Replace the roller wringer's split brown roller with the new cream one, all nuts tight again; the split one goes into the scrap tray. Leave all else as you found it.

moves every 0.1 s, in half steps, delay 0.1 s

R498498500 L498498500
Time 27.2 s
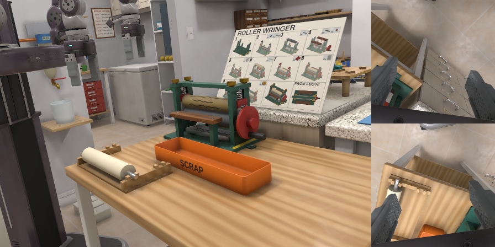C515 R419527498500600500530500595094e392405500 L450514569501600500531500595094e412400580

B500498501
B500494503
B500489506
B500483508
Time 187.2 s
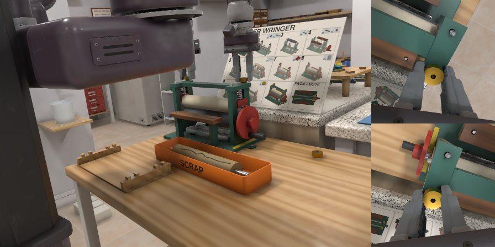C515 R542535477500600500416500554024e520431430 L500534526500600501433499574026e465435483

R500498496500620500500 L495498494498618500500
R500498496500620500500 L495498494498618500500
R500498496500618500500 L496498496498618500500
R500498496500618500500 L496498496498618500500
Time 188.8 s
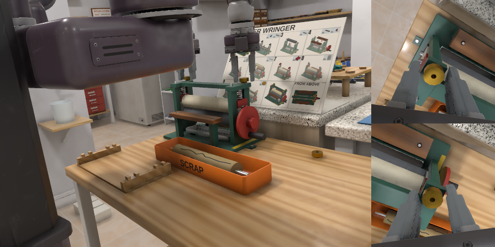C515 R542536477500600500597500475036e520431430 L499534525500600500587500450036e464435483

R500498498500440500500 L500500498500440500500
R500498498500408500500 L500498498500408500500
R498498498500390500500 L500498498500390500500
R498498498500384500500 L500498498502384502500
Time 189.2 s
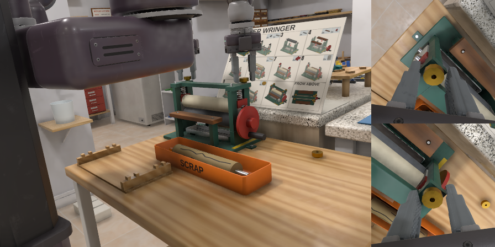C515 R542536477500600500597500524036e520431430 L500534525500600500600500497036e464435483

R500498498500382500500 L498498498502382502500
R500498498500382500500 L498498496500382500500
R500500498502380500500 L498498496500380500500
R498500498502382500500 L500498498500382502500
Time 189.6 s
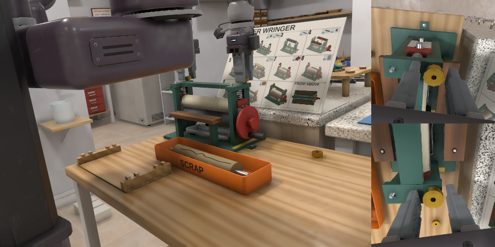C515 R542536477500600500544500590036e520431430 L500534525500600500567500575036e464435483

R500498496500382500500 L500498498500382502500
R500498496500382500500 L500498498500382500500
R500498498500380500500 L498498496500380500500
R498498498500382500500 L498498496500382502500
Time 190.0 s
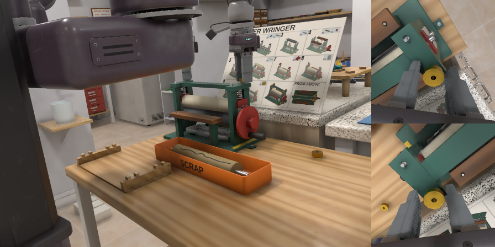C515 R542536477500600500449500586036e520431430 L500534525500600500474500597036e464435483

R498498498500382500500 L500498498500382502500
R500498498500382500500 L500498498500382500500
R500498498500382500500 L500498496502382500500
R500498496502382498500 L498498496502382500500
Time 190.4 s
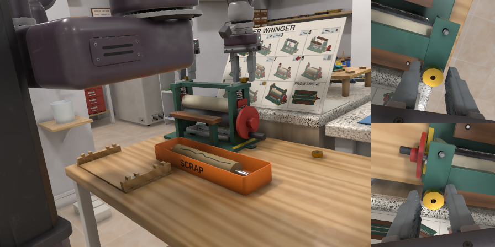C515 R542536477500600500404500527036e520431430 L500534525500600500414500552036e464435483

R500498496502382498500 L498498498500382500500
R498498498500382500500 L500498498500382500500
R498498498500382500500 L500498498500382500500
R500498498500382500500 L500498498500382500500
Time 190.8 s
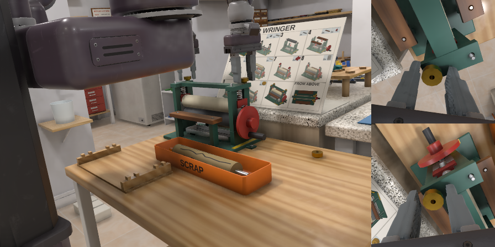C515 R542536477500600500418500443036e520431430 L500534525500600500405500467036e464435483

R500498498500382500500 L500498498500382502500
R500498498502382500500 L498498498500382502500
R500498498502382500500 L498498496502382500500
R500498496502390498500 L500496496502390500500
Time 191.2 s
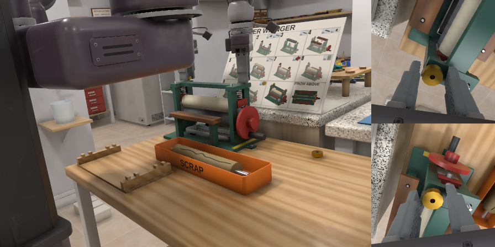C515 R542536477500600500491500400036e520431430 L500534525500600499465499406036e464435483

R498498498500402498500 L500496498500402500500
R498498498500430500500 L500498500500430500500
R500498498500466500500 L498500498500468500500
hold
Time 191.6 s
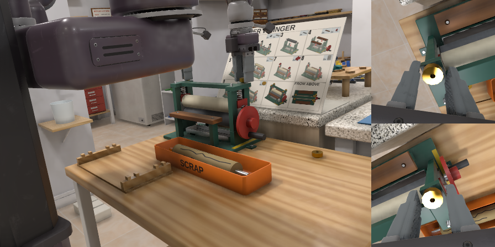C515 R542536477500600500551500414036e520431430 L500534525501600500525499403036e464435483

hold
L500496498
R498498498500502500464 L500496498500500500464
L500498498
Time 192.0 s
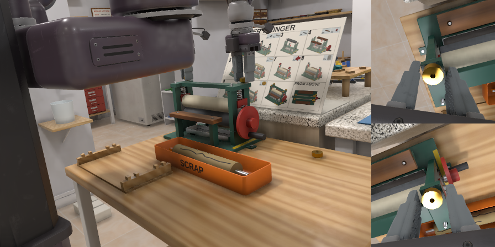C515 R542536477500600500552500414025e520431430 L500534525500600500526499404026e464435483

hold
hold
R500498496500522500500 L500500496500522500500
R500498496500560500500 L500500496500560500500
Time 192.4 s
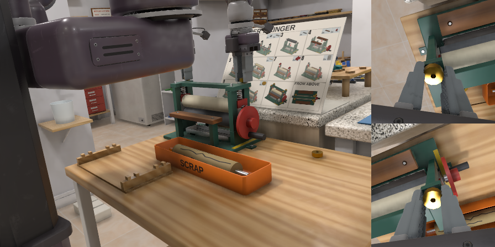C515 R542536477500600500546500411024e520431430 L500534525500600500520500402026e464435483

R500500496500592500500 L500500496500592500500
R500498496500608500500 L500500496500610500500
R500498496500614500500 L500500496500616498500
R500498496500618500500 L500500496500618498500
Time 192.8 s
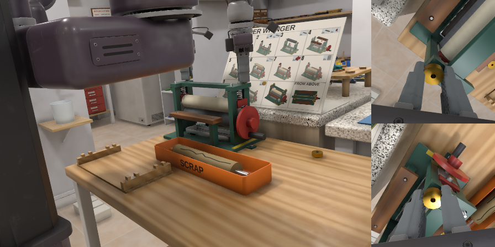C515 R542536477500600500463500407024e520431430 L500534526500600500439500421026e464435483

R500500496500618500500 L499500494500618498500
R500500496500620500500 L499500494500618500500
R500500496500618500500 L497500494500618500500
R500498496500618500500 L497500494498620500500
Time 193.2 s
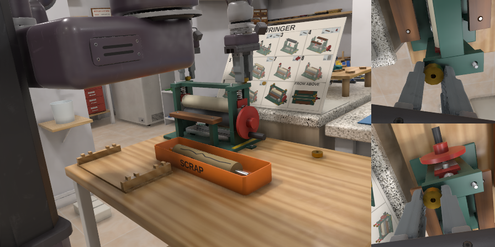C515 R542536478500600500405500469024e520431430 L500534526500600500400500497026e464435482

R499498494500618500500 L497500494498620500500
R499498494500618500500 L497500494498618500500
R499500494500620500500 L497500494498618500500
R499500494500618500500 L495500494498618500500
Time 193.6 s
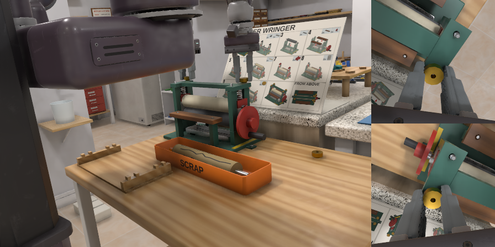C515 R542536478500600500410500544024e520431430 L500534526500600500426500567026e464435482

R499500494500618500500 L495500494498618500500
R499498494500618500500 L495500494498618500500
R499498494500620502500 L495500494498620500500
R500498496500620502500 L496500496498620500500
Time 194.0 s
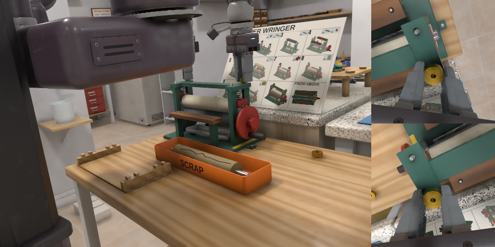C515 R542536477500600500477500597024e520431430 L500534525500600501504499600026e464435482

R500498496500618500500 L496500496498618500500
R500500496500618500500 L496500496498618500500
R500500496500618500500 L496500496498618500500
R500500496500618500500 L496500496498618500500
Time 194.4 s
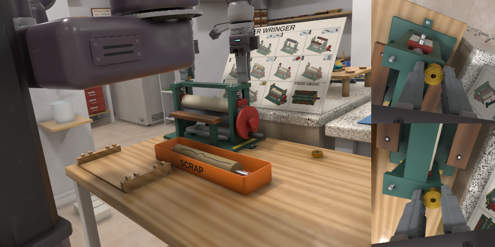C515 R542536477500600500568500573024e520431430 L500534525500600501585500552026e464435482

R500500496500618500500 L496500498498618500500
R500498496500618500500 L496500498500618500500
R500498496500612500500 L496500498500612500500
R500498496500598502500 L498500498500598500500
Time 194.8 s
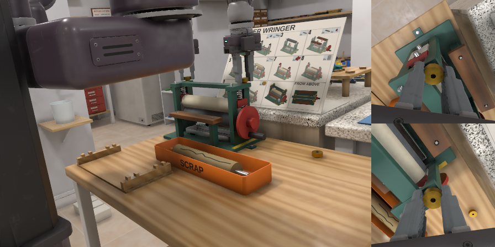C515 R542536477500600500600500508024e520431430 L500534525500600500598500480026e464435482

R500498496500570502512 L498500498500570500510
R500498496500534500500 L498498498500534500500
R500498498
hold
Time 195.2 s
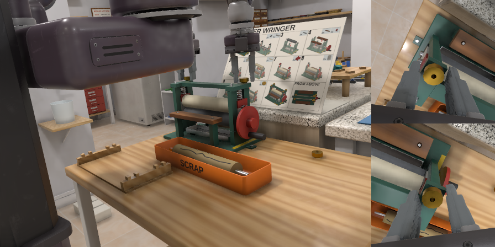C515 R542536477500600500597500476036e520431430 L500534525500600500587500450036e464435482

R498498498500476500500 L500498498500476500500
R500498498500434500500 L500498498500434500500
R500498498500402500500 L500498498500402500500
R500498498500388500500 L498498498502388500500
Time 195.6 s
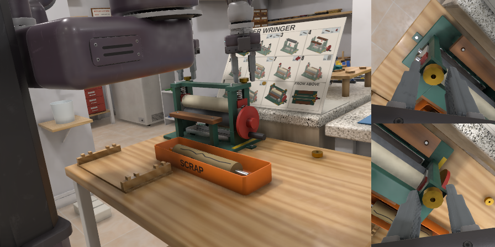C515 R542536477500600500599500517036e520431430 L500534525500600500599500490036e464435483

R498498498500382500500 L498498496502382502500
R498498498500382500500 L500498496500382502500
R500498498500382500500 L500498498500382500500
R500500498500380500500 L500498498500382500500
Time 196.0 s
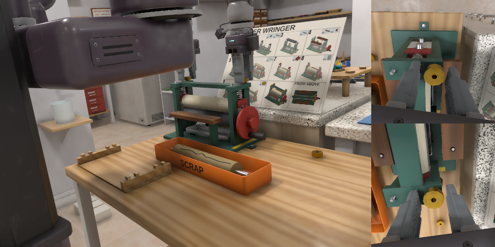C515 R542536477500600500550500586036e520431430 L500534525500600500572500569036e464435482

R500500496500380500500 L498498498500382500500
R500498496500382500500 L498498498500382502500
R500498498500384500500 L498498498500382502500
R500498498500382500500 L500498496500380502500
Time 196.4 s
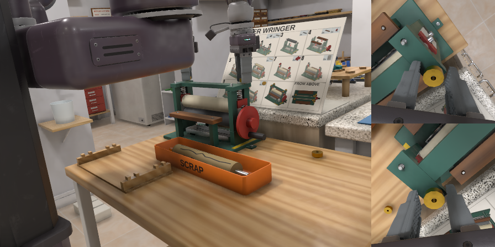C515 R542536477500600500466500594036e520431430 L499534525500600500493500600036e464436482

R498498498500382500500 L500498496500380500500
R498498498500382500500 L500498498502382500500
R500498498500382500500 L498498498500382502500
R500498496500380500500 L500498498500382502500
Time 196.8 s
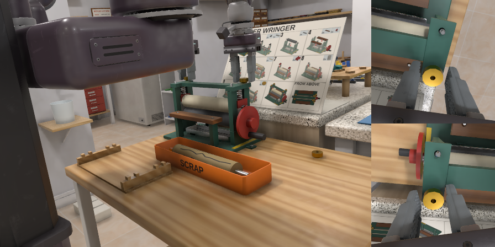C515 R542536477500600500406500534036e520431430 L500534525500600500418500558036e464436482

R500498496500380500500 L500498498500382500500
R500498498500382500500 L500498496502382500500
R500498498500382500500 L498498496502380500500
R498498498502382500500 L498498498500382500500
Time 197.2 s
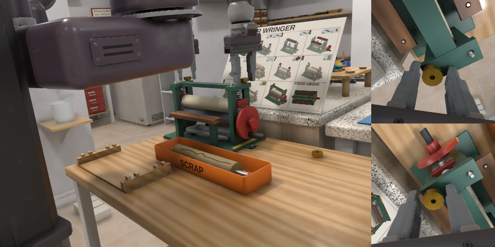C515 R542536477500600500414500449036e520431430 L500534525500600500403500474036e464435482

R498498498502384500500 L500498498500386500500
R500498498500392498500 L500498498500394500500
R500498498500420498464 L500498498500420500464
R500498498500462500500 L500498498500462500500
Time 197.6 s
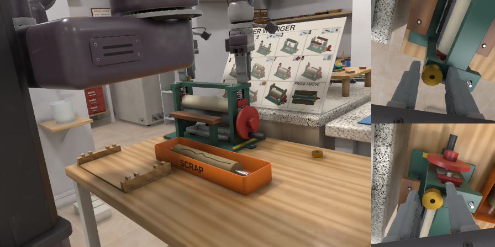C515 R542536477500600500472500404036e520431430 L500534525500600499447500415026e464436483

L498498496500490500500
hold
R498498496500518500500 L498498496500516500500
R498498496500544500500 L498498496500544500500
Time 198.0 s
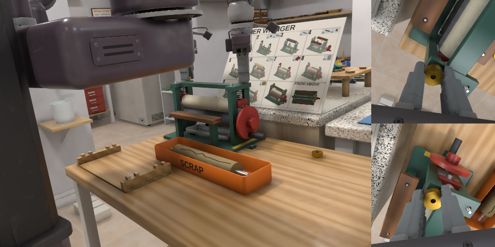C515 R542536477500600500472500404024e520431430 L500534525501600499447500415025e464436483

R498498496500574500500 L498498496500574500500
R500498496500598500500 L498498496500598500500
R500498496500612500500 L497498494500612500500
R500498496500616500500 L497498494500618500500
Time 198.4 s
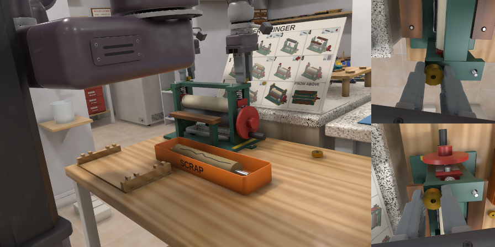C515 R542536477500600500413500451024e520431430 L500534526500600500403500477024e464436482

R500498496500616500500 L497498494500618500500
R500498496500618500500 L497498494500618500500
R500498496500618500500 L497498494498618500500
R500498496500618500500 L497498494498618500500
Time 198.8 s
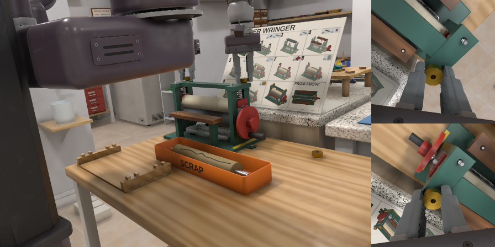C515 R542536477500600500403500525024e520431430 L500534526500600500413500550024e464436482

R500498496500618500500 L497498494498618500500
R500498496500618500500 L495498494498618500500
R500498496500616500500 L496498496498616498500
R502498496500616500500 L496498496498616500500
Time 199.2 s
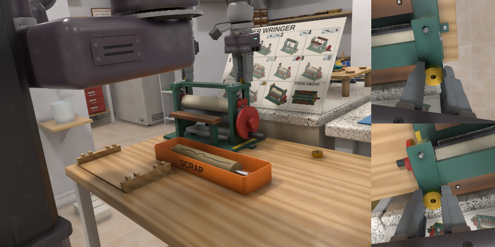C515 R542536477500600500456500590024e519431430 L500535525500600500482500598024e464436482

R502498496500618502500 L496498496498618500500
R502498496500618502500 L496498496500618500500
R502498496500600500500 L496498496500600500500
R502498496500572500500 L496498496500572500500
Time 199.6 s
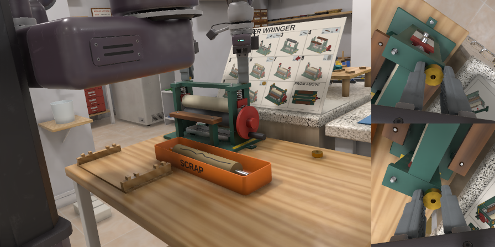C515 R542536477500600500535500594024e520431430 L500535525500600500560500580024e464435482

R502498496500544500500 L496498496500544500500
R502498496500522500500
hold
hold
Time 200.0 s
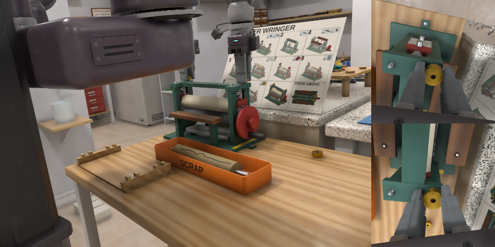C515 R542536477500600500552500585024e520431430 L500535525500600501574499567024e464435482

L496498496500520500500
L496498496500540500500
L496498496500548500500
R500498496 L498498496500544500500
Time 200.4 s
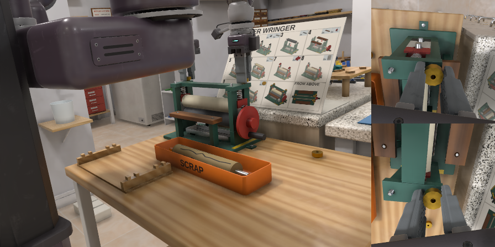C515 R542536477499600500552500585024e520431430 L500535525500600501587499549024e464435482

L498498496500528500500
hold
hold
R500498496500502500514 L498498496500504502514
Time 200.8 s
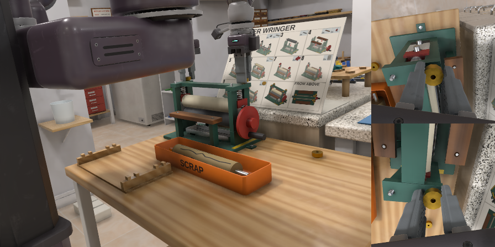C515 R542536477500600500553500585024e520431430 L500535525500600501592499539024e464435482

hold
L498496498500502500500
hold
R500496498 L500494498
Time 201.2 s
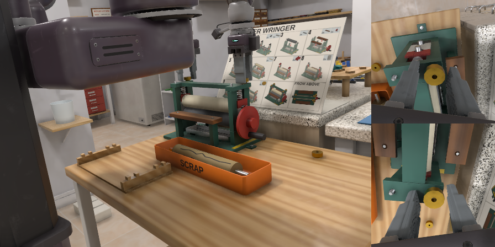C515 R542536477500600500553500585038e520431430 L499534525500600500593500537038e464435482

R500480498 L500474496500494500500
R503464494 L497450492500484500500
R514468481 L486440477500468500500
R529486463 L473448454500454500500
